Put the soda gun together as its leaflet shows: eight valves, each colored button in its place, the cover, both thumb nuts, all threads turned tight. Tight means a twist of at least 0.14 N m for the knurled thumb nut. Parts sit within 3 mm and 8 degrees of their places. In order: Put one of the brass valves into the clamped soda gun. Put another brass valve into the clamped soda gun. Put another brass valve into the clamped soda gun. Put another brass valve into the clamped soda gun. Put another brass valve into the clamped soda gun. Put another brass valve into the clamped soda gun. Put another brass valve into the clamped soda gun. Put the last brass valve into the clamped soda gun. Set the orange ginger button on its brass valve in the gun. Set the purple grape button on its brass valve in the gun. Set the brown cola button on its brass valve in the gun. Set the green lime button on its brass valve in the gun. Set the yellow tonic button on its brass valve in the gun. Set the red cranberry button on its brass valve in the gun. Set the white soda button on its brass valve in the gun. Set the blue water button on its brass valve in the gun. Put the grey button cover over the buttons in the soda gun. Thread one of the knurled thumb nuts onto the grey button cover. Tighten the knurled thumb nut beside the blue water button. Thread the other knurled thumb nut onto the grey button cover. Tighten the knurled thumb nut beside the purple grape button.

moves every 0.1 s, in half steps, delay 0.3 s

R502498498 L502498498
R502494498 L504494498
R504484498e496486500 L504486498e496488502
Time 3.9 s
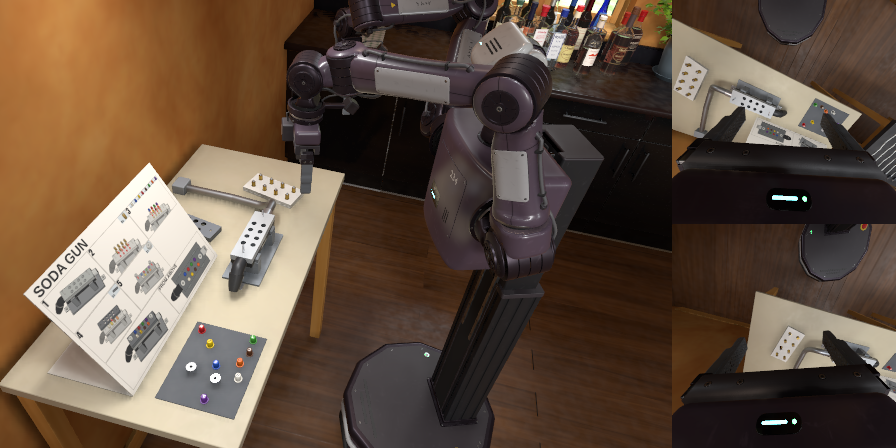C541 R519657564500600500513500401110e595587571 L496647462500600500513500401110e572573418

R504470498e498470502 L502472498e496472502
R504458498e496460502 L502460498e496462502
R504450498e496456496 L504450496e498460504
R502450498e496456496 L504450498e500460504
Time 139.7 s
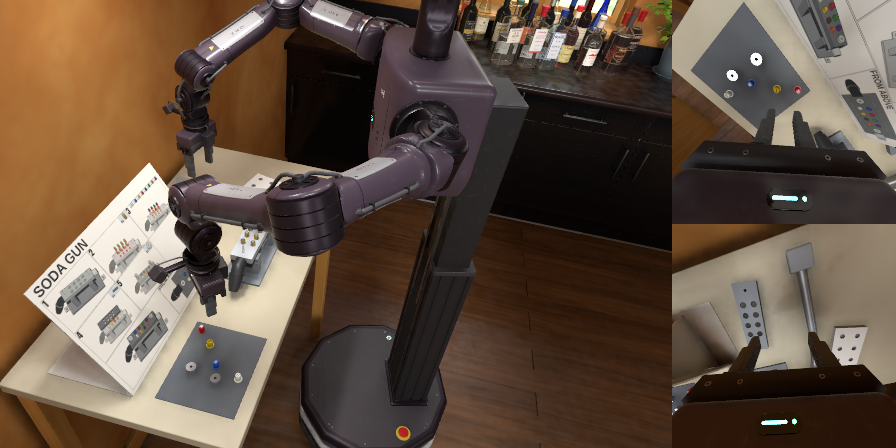C541 R425698532500600500541500591069e480597573 L451708418500600500447500585025e501602378

L502552500
L502532502
L502514502e495518507
Le500510502
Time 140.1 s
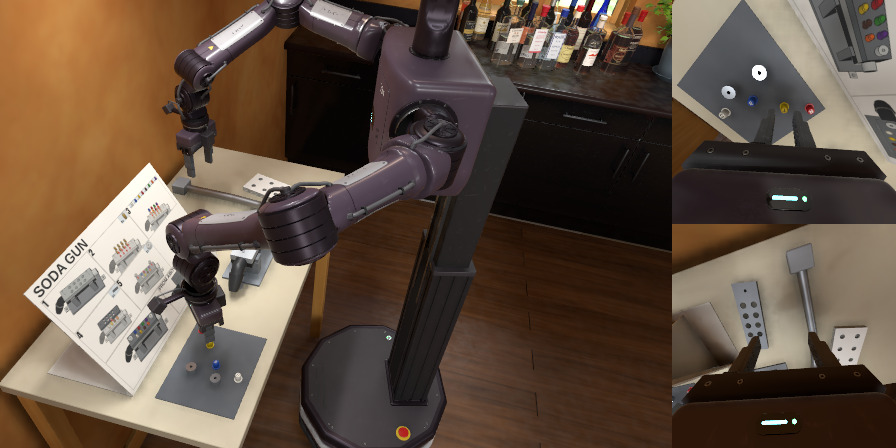C541 R425699532500600500541500591069e480597573 L450725414501600500447500585025e498610380

L502498500
hold
hold
hold
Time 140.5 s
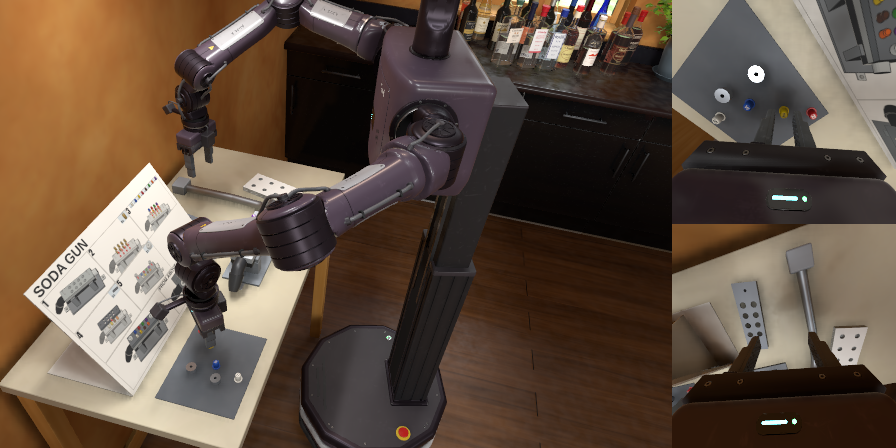C541 R425699532500600500541500591069e480597573 L450727414500600500447500585025e498612380

hold
hold
L502498504
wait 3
L504508502
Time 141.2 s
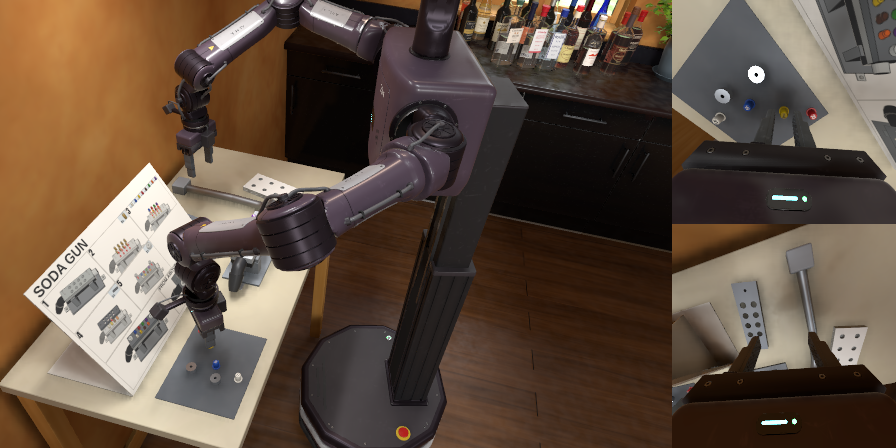C541 R425698532500600500541500591069e480597573 L450727415500600500447500585025e498612380

L504518504
L504522502
L502518500
hold
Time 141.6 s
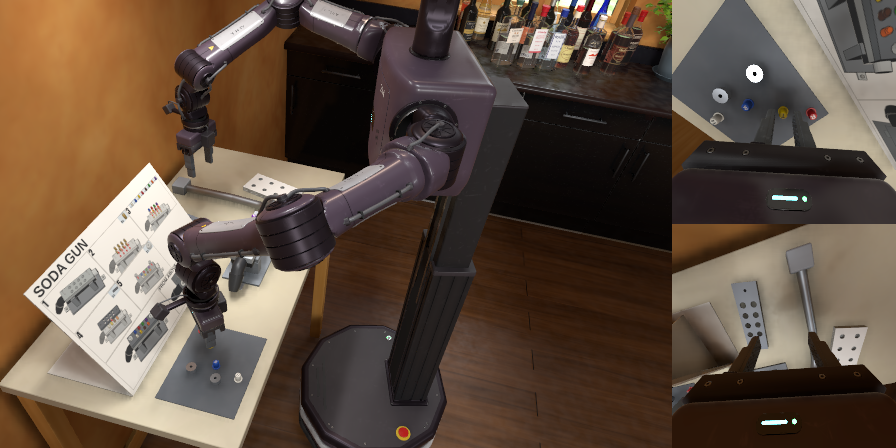C541 R425698532500600500541500591069e480597573 L450729415500600500447500585025e498612381

hold
L502498502500500502475
hold
hold
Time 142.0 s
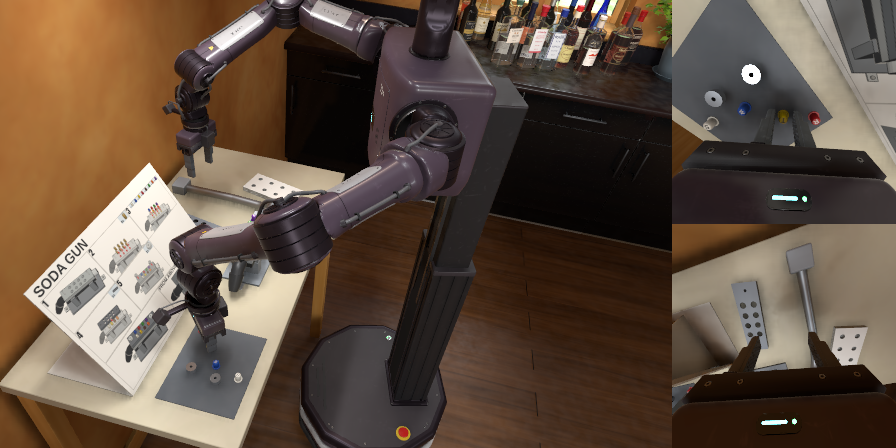C541 R425699532500600500541500591069e480597573 L450732415500600500447500585025e497614382

hold
hold
L502498500
hold
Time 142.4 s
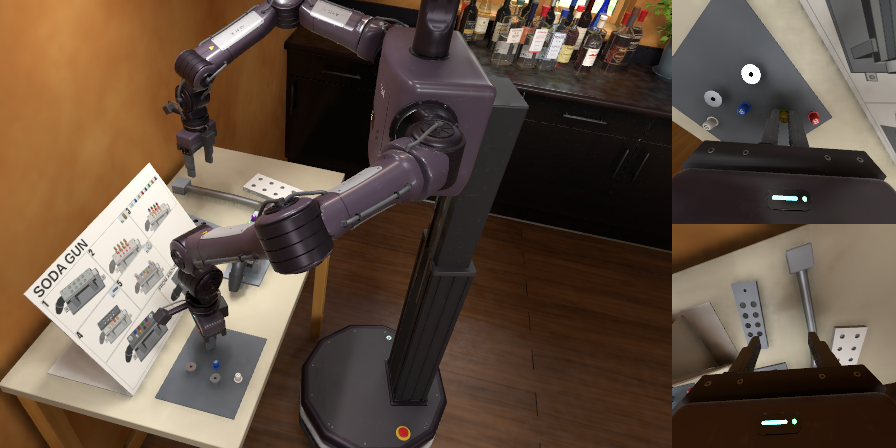C541 R425698533500600500541500591069e480597573 L450732415500600500447500585012e498614381

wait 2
L502476502
L502450502
L502424504
L505406512
L508406523
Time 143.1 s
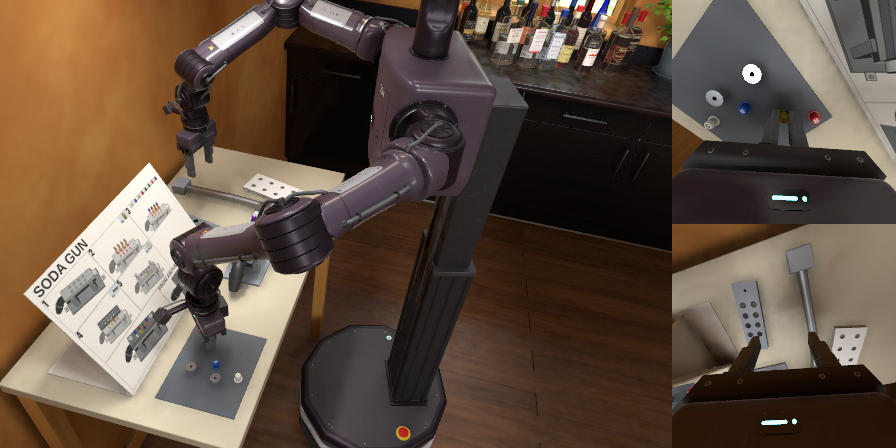C541 R425699532500600500541500591069e480597573 L450729415499600500447499585012e499612380

L513420537
L517446555e484474520
L520470568
L524488584
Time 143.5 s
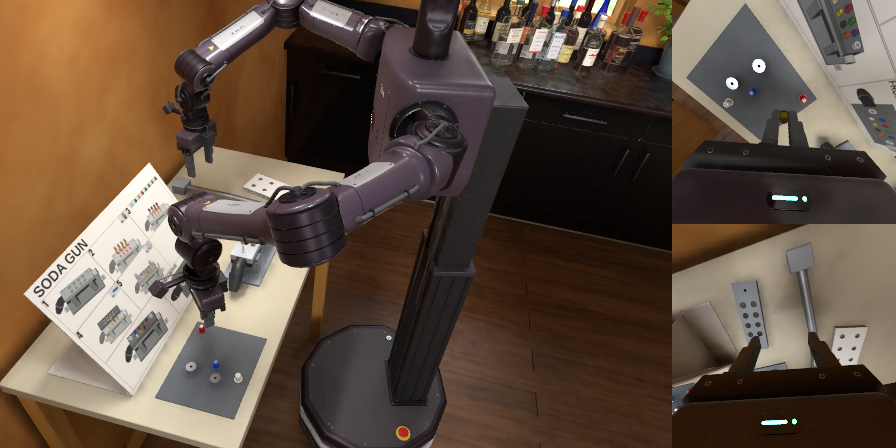C541 R425698532500600500541500591069e480597573 L451710419499600500447499585012e502604377

L527496598
L529498604
L531498604
L531500602e456504568
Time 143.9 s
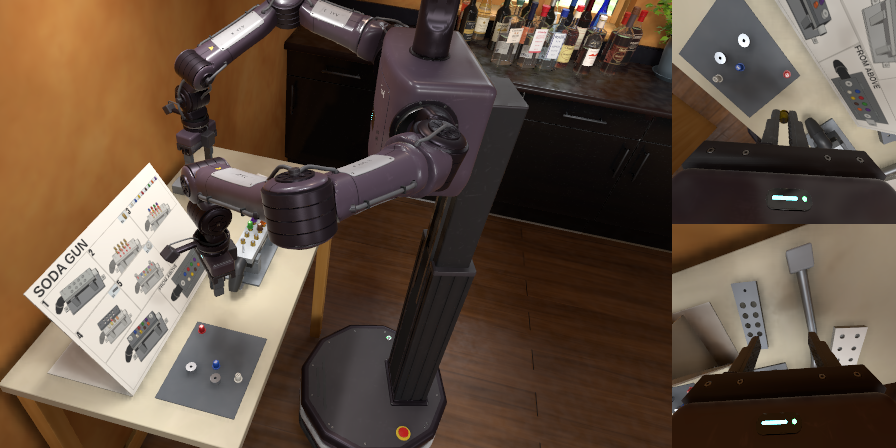C541 R425699533500600500541500591069e480597573 L455704435500600500447500585012e495602384

L529500602
L529498602
L529498598
L526500586
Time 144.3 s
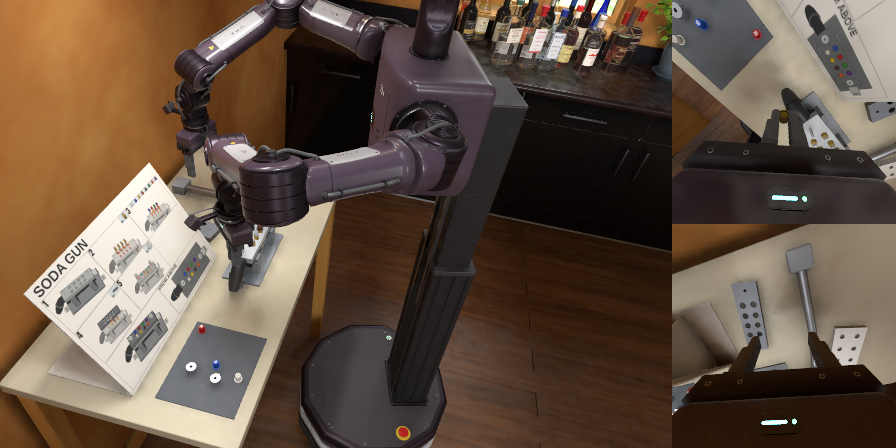C541 R425698533500600500541500591069e480597573 L462704458500600500447500585012e486603399

L520504570
L514510545
L508514519
L504510504
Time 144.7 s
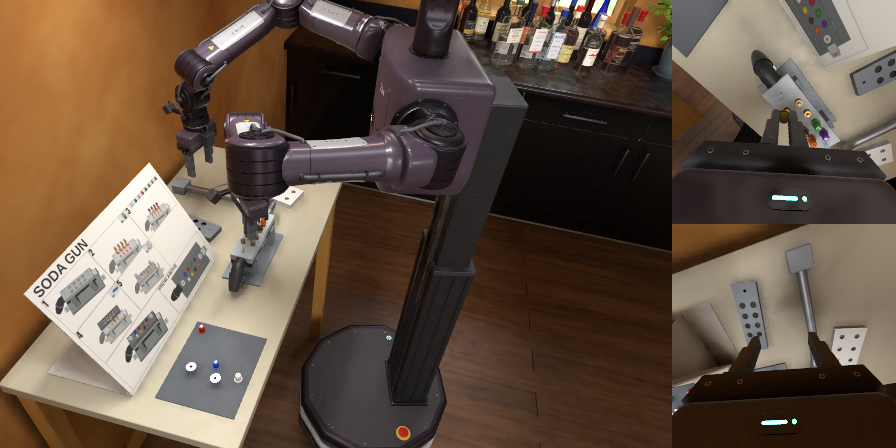C541 R425699533500600500541500591069e480597573 L466704477500600500447500585012e481606411

hold
hold
hold
hold
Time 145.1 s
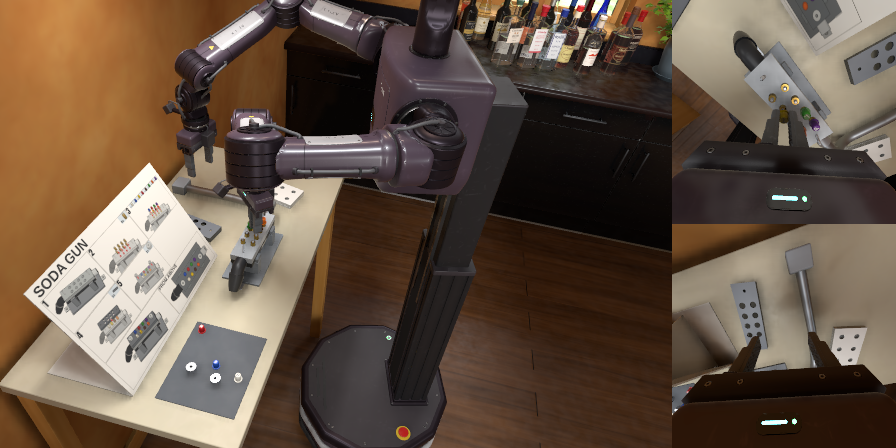C541 R425699533500600500541500591069e480597573 L468707484500600500447500585012e480608417

hold
hold
hold
L502498496
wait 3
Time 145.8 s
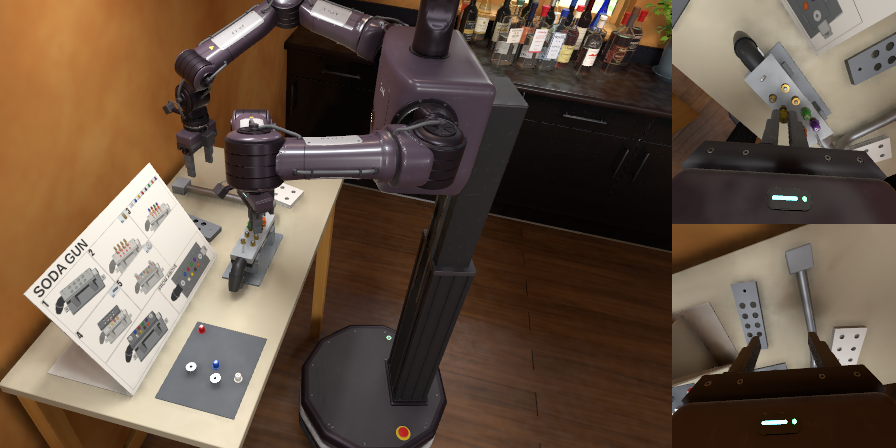C541 R425699533500600500541500591069e480597573 L468707483500600500447500585012e480608417

L504504500
L506510499
L504512500
L502512500
L502510500
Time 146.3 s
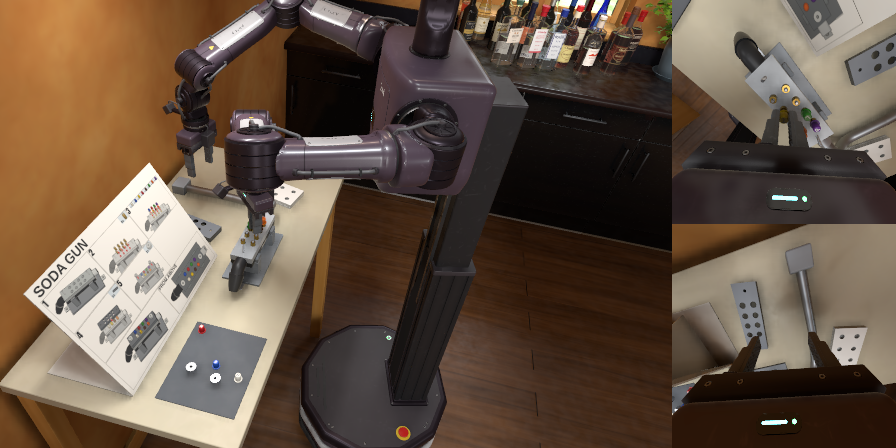C541 R425699533500600500541500591069e480597573 L468707483500600500447500585012e480608417

L502506498500500500500e496498504
hold
L504500498
hold
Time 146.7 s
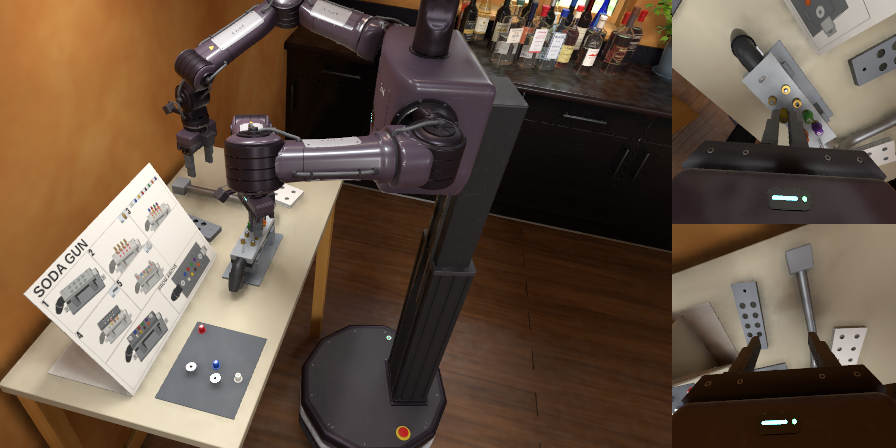C541 R425699533500600500541500591069e480597573 L468710484500600500447500585012e479610417

hold
hold
L502498500500500500510
L502498500500500500508
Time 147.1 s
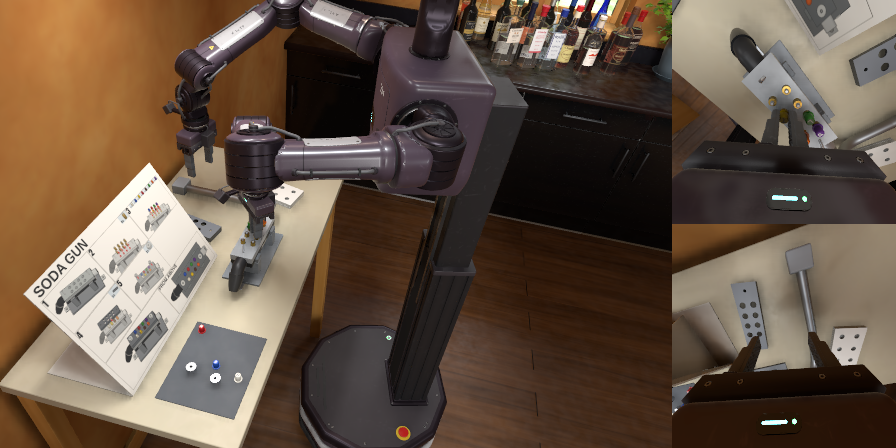C541 R425698533500600500541500591069e480597573 L468710483500600500447500585012e479609418

hold
hold
hold
hold
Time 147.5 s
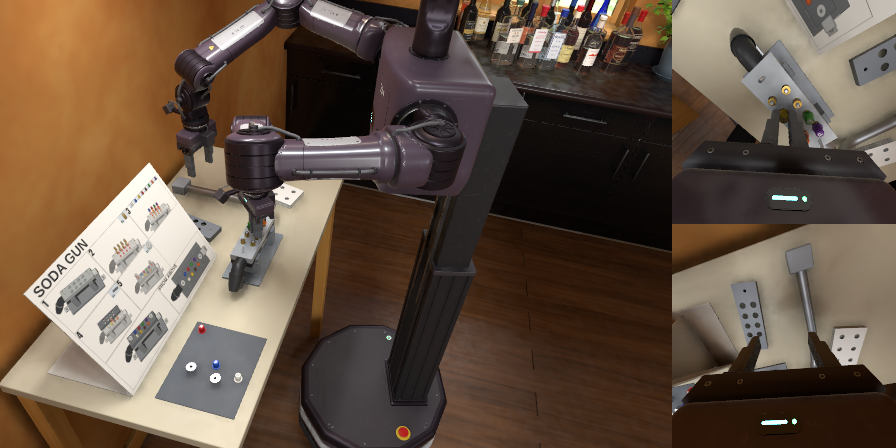C541 R425699533500600500541500591069e480597573 L468710484500600500447500585012e479609418

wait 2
L502484496
L499470492500500500505
L494474476
L486484455
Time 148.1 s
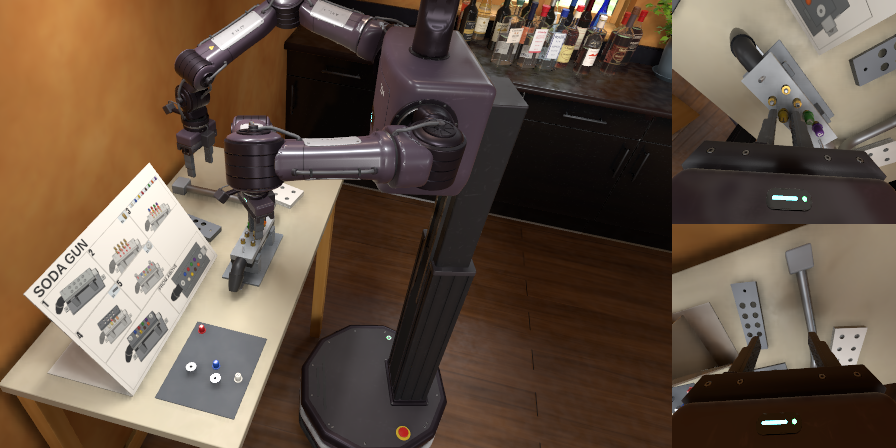C541 R425699533500600500541500591069e480597573 L468710484500600500447500585020e479609418

L474492430
L464498413
L461500403
L463498403e527488441
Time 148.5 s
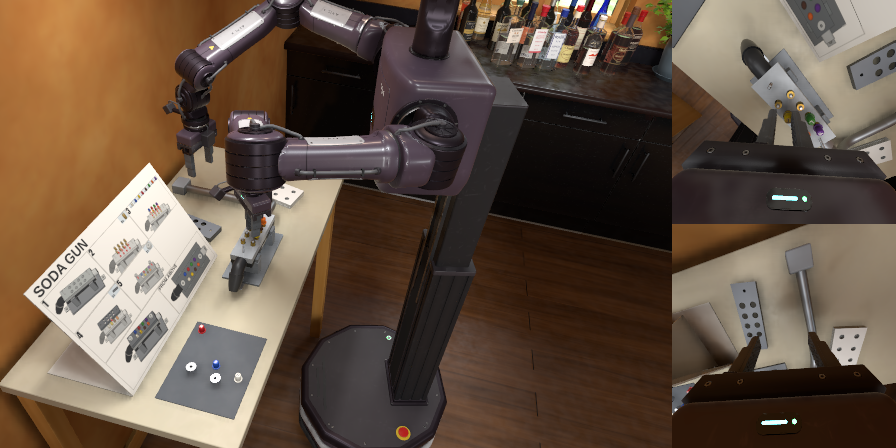C541 R425699533500600500541500591069e480597573 L466705479500600500447500585025e481606413

L463498405e527486447
L464498407
L464498407
L464500407
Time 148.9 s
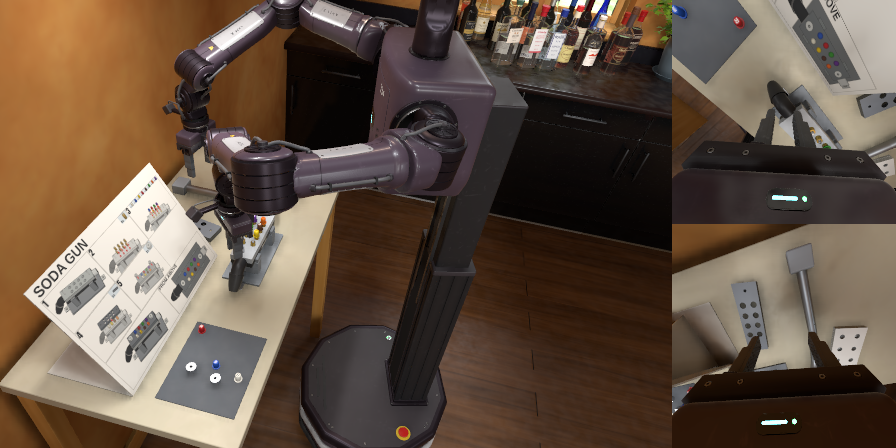C541 R425699533500600500541500591069e480597573 L458705458500600500447500585025e486604398

L467508417
L472520430
L481544449
L489564467e489530513
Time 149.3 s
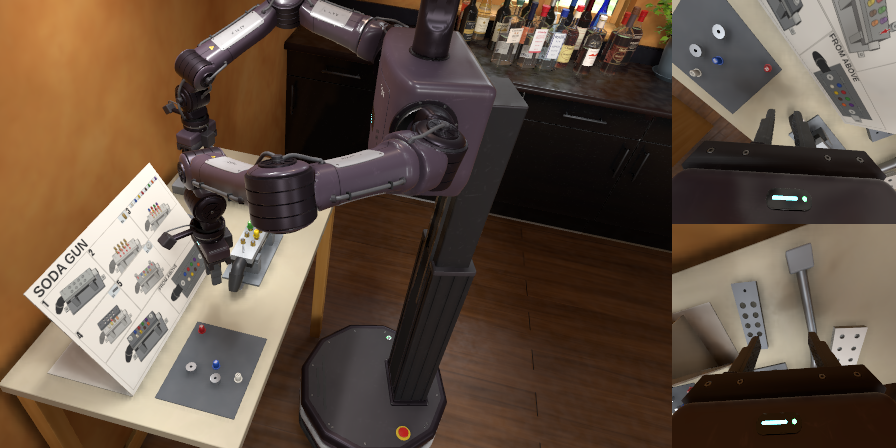C541 R425698533500600500541500591069e480597573 L449705437500600500448500585025e493603387

Re495504492 L494574482e484534520
L497568494
L502552500
L504532500
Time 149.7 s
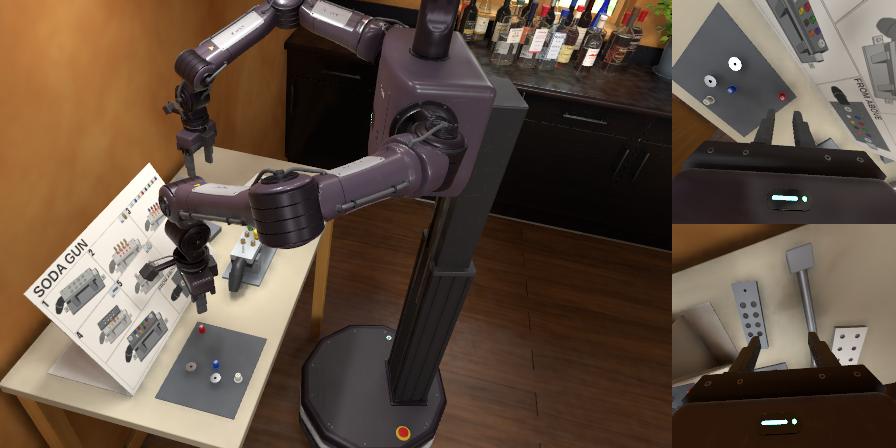C541 R425699532500600500541500591069e480598573 L444717424500600500448500585025e493609386

L504514502
hold
hold
hold
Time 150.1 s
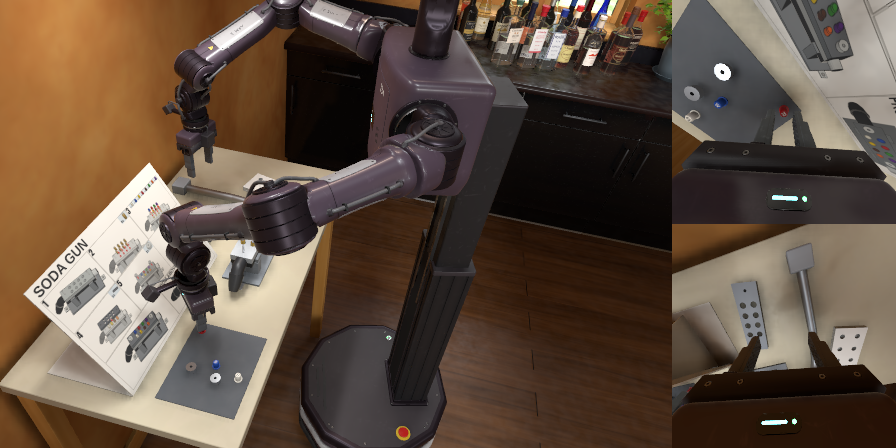C541 R425699533500600500541500591069e480597573 L444727424500600500447500585025e492613388

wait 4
L502496502
hold
hold
hold
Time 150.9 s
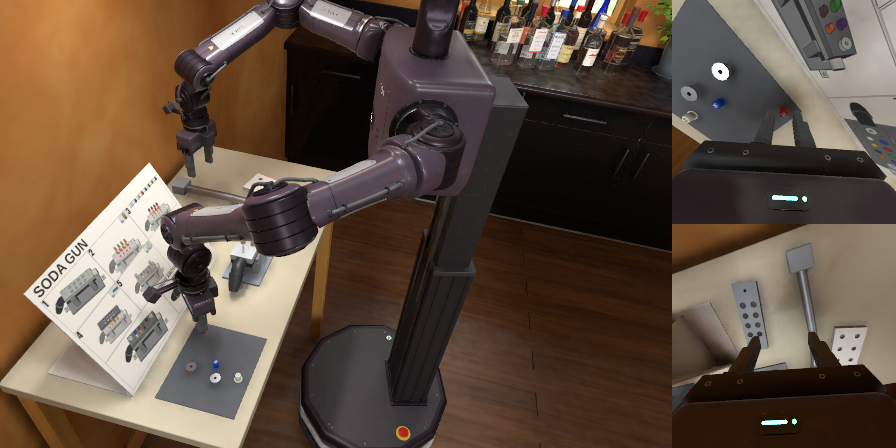C541 R425699533500600500541500591069e480597573 L444727424500600500447500585025e492613388

L502512500
L502522500
L502522500
L502514500
L504508500
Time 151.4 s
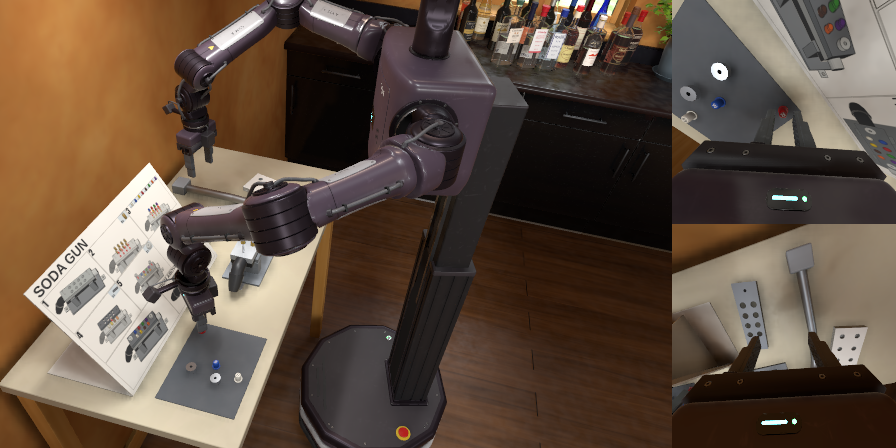C541 R425698533500600500541500591069e480597573 L444728425500600500447500585025e492614388

hold
hold
L502498500500500500475
hold
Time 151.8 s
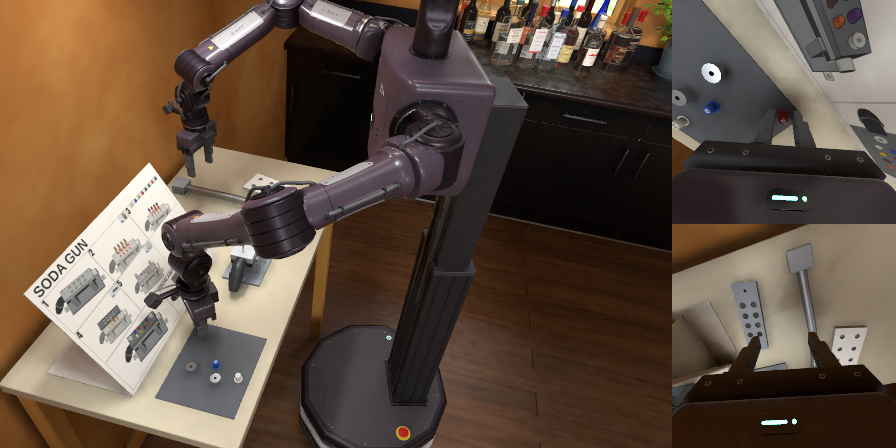C541 R425699533500600500541500591069e480597573 L444732424500600500447500585025e491616389

hold
hold
hold
hold
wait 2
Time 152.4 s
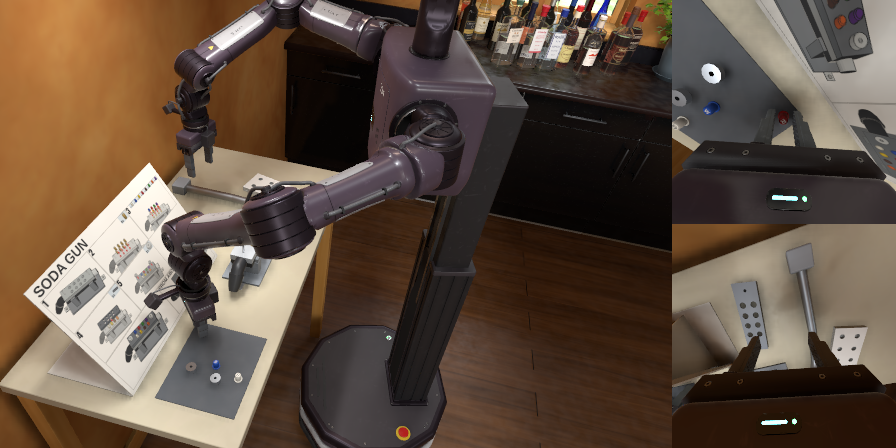C541 R425699533500600500541500591069e480597573 L444732424500600500447500585018e491616390

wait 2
L502478500
L502456502
L504430504
L505412508e507454487
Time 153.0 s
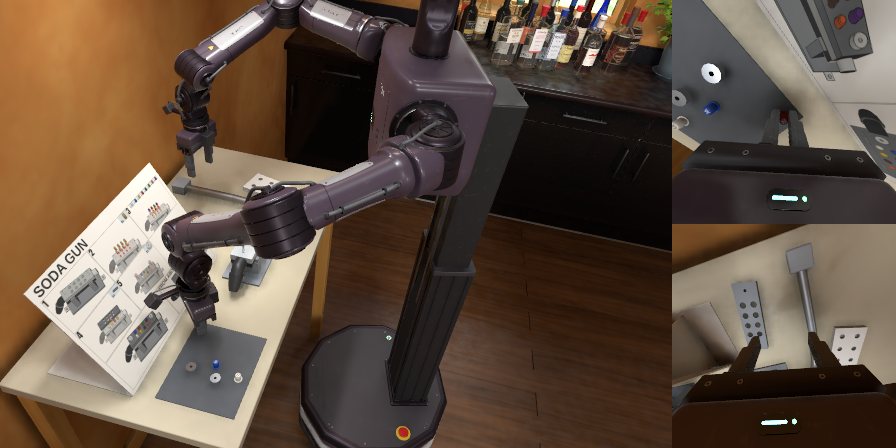C541 R425699533500600500541500591069e480597573 L444732424500600500448500585012e492615389

L508408517e505452493
L513418529e502460500
L516440541
L517464555
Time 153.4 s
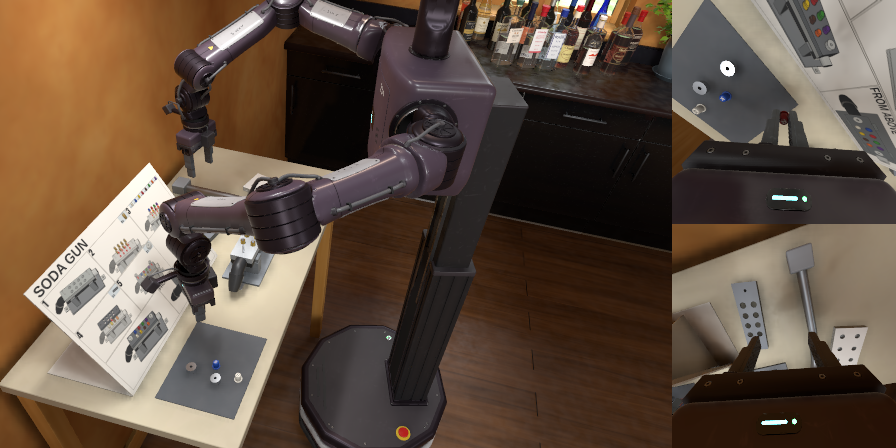C541 R425699532500600500541500591069e480597573 L444718425500600500447500585012e494608386

L522484572
L528494588
L530498594
L531498596e467504557
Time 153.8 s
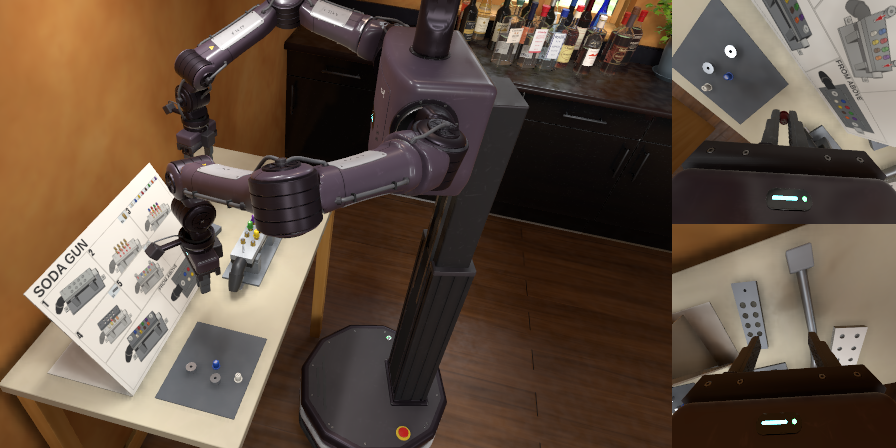C541 R425699533500600500541500591069e480598573 L447704436500600500447500585012e492602388

L533498596e467504563
L530498594e470508567
L530500594e472512571
L530500590e476510570
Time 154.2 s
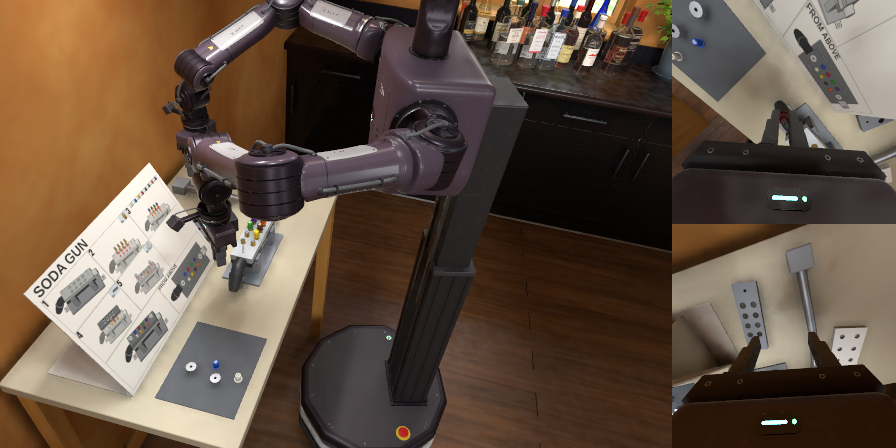C541 R425699533500600500541500591069e480598573 L453704457500600500447500585012e485603400

L527500578
L522504562
L513510537
L508514517
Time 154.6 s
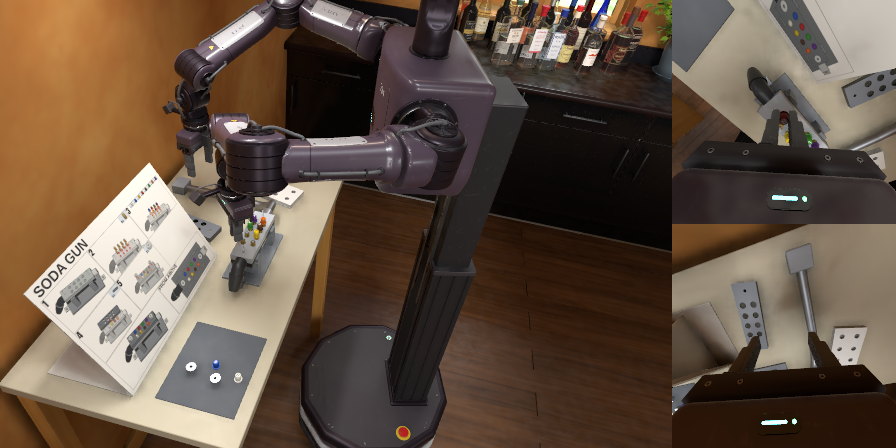C541 R425698533500600500541500591069e480597573 L459704475500600500447501585012e481604412

L504510504
hold
hold
hold
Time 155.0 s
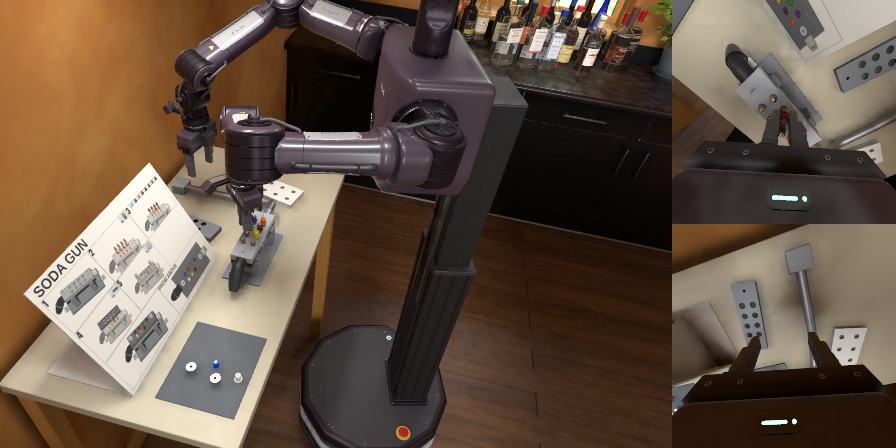C541 R425699533500600500541500591069e480597573 L462707485500600500447501585012e479607420

hold
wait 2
L502498496
hold
hold
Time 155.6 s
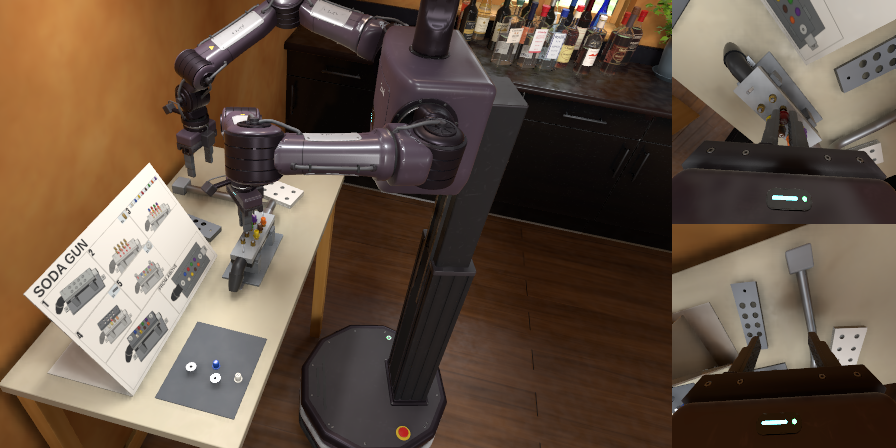C541 R425699533500600500541500591069e480597573 L462707485500600500447500585012e479607420

hold
L504508498
L504514498
L504516498
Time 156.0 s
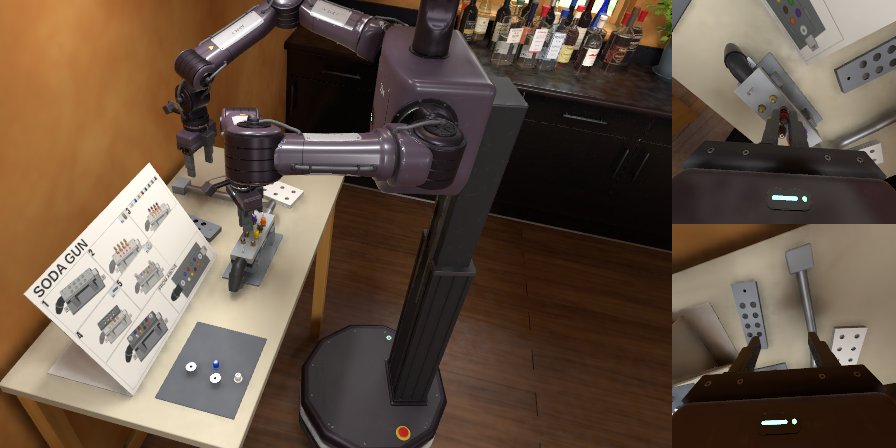C541 R425699533500600500541500591069e480597573 L462707485500600500447500585012e479607420

L504514498
hold
L502500500
hold
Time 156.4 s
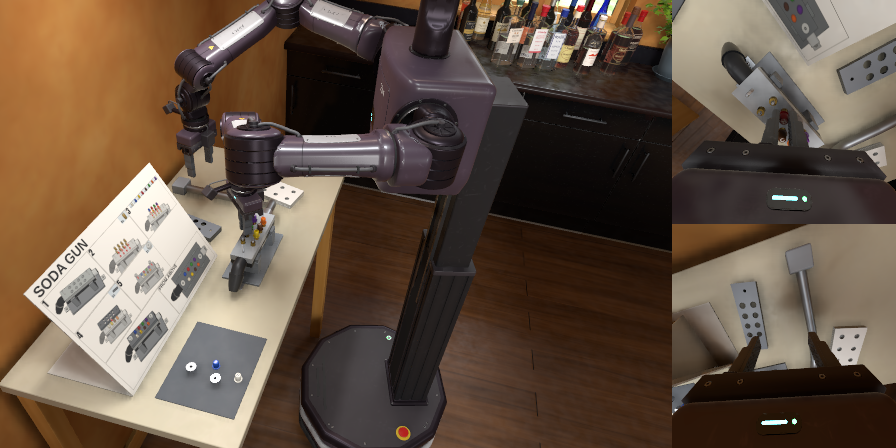C541 R425699533500600500541500591069e480597573 L462710485500600500447500585012e479609420

hold
L502500498500500500510
L502500498500500500508
hold
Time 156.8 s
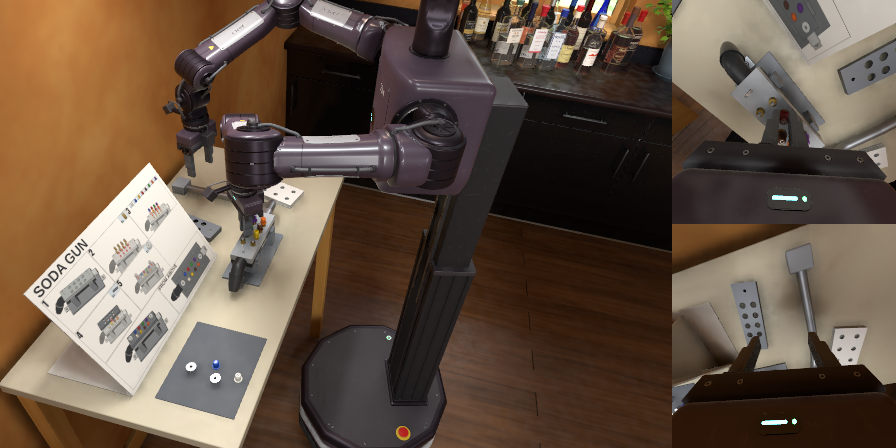C541 R425699533500600500541500591069e480597573 L462710485500600500447500585012e479609420

hold
hold
hold
hold
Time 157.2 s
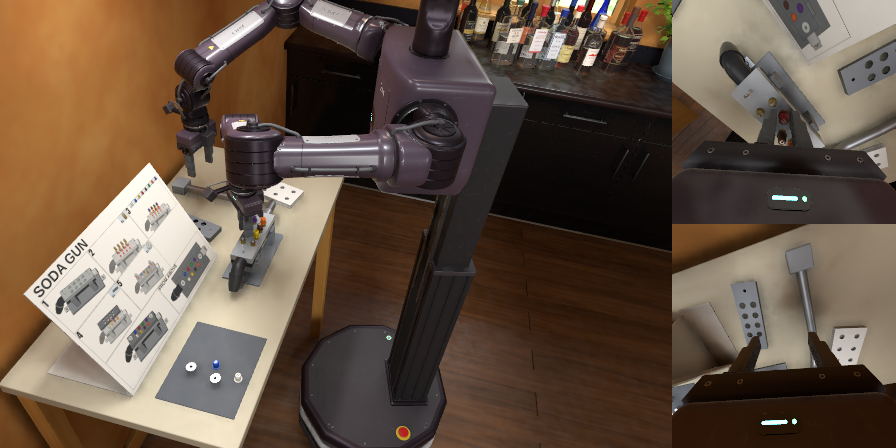C541 R425699533500600500541500591069e480597573 L462711485500600500447500585020e479609420

hold
L504482498
L503468492500500500505
L504472472
L505484447
L507492421
L509496401
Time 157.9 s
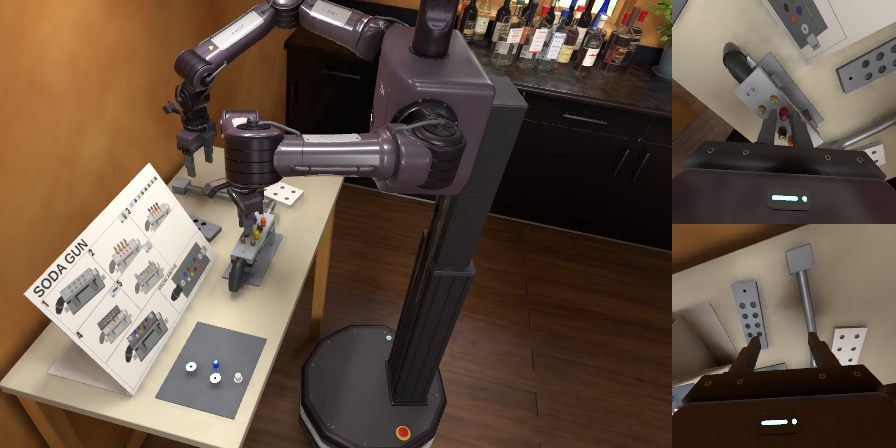C541 R425699533500600500541500591069e480597573 L462706483500600500448500585020e479607417

L511500393e535488415
L511500393e541486418
L511498395e549490415
L509498395e553494421
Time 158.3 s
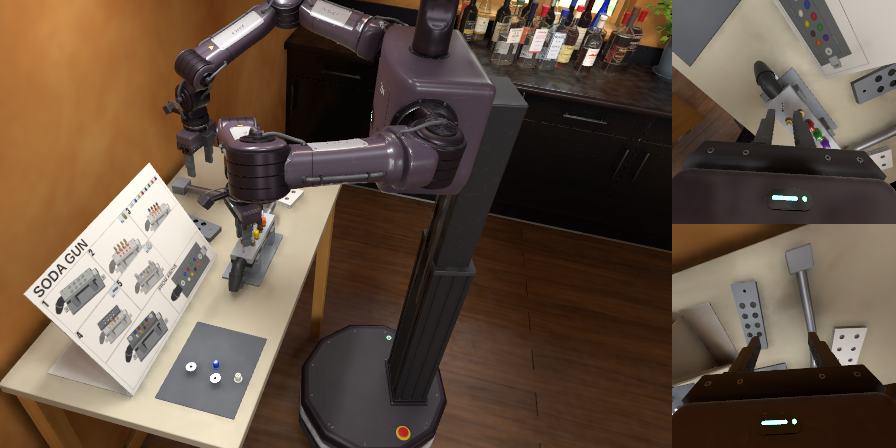C541 R425699533500600500541500591069e480598573 L463705465500600500447500585025e486604399

L509500395e556494429
L511500395e559496437
L511498395e563500440
L509498395e564500446
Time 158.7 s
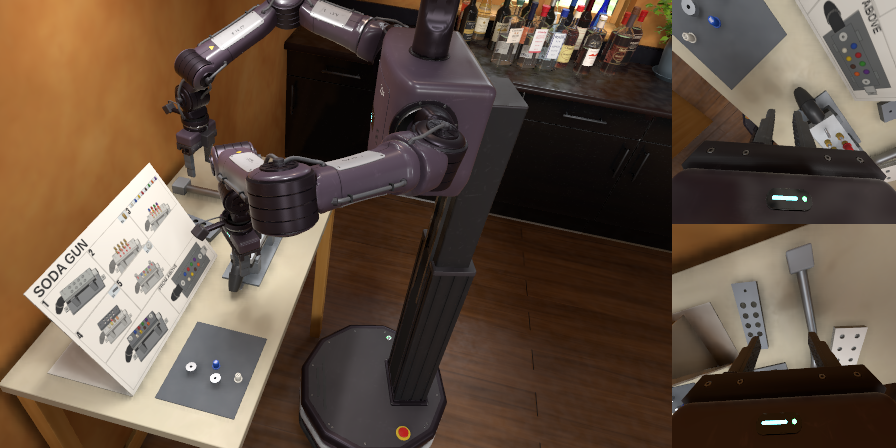C541 R425698533500600500541500591069e480598573 L465705441500600500448500585025e498602381

L509500397
L509500399
L510506409
L507516423e544522476
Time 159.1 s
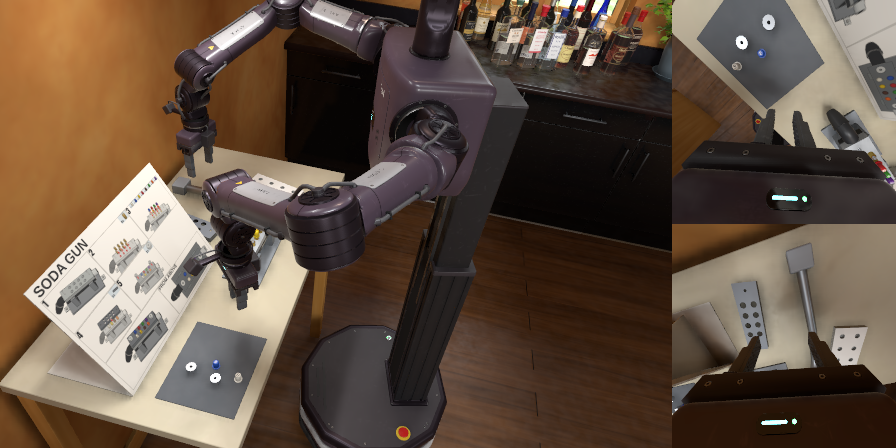C541 R425698532500600500541500591069e480597573 L467705418500600500448500585025e514602368

L507540443e521526488
L505562461e498528498
Re497500494 L502574480e484532505
L501574494
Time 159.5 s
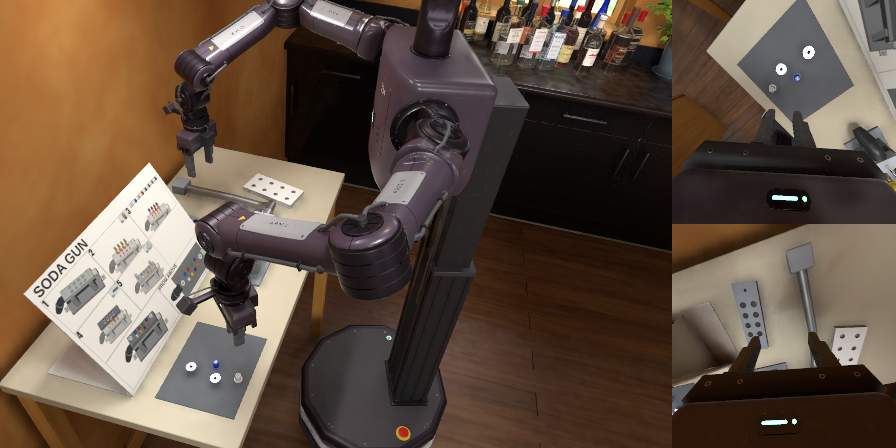C541 R425699532500600500541500591069e480598573 L468708398500600500447500585025e524607362

L502554500
L502532502
L502514502
hold
